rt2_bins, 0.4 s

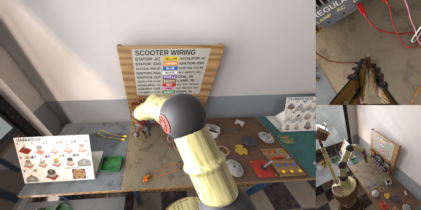R 595 96 115, 15 -15 -98, -66 -75 1, 11. Base. Camera 59 170 863, 73 -21 -65, -27 -96 0

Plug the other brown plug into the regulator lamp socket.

0 156 135 128 128 127 185 254 128 128 128
